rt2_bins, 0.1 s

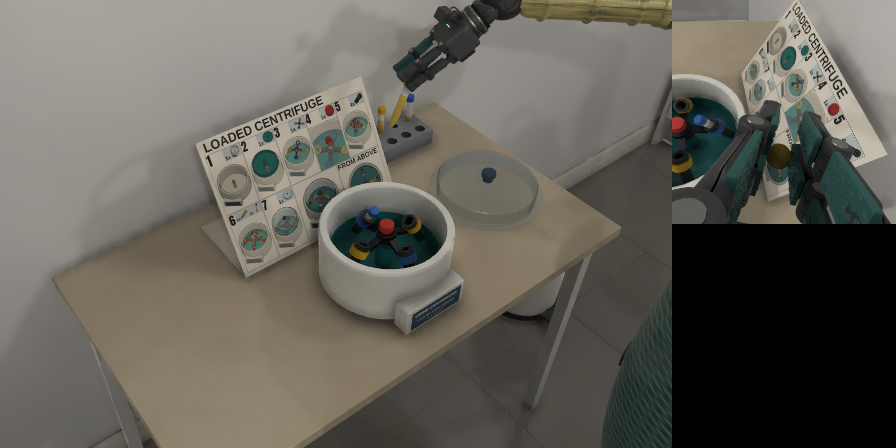R 808 -194 359, 45 62 -64, 78 -63 -6, 19. Base. Camera 102 869 1146, 47 -56 -69, -76 -65 1

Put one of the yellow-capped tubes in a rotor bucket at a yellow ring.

0 115 142 125 130 126 136 223 128 128 128
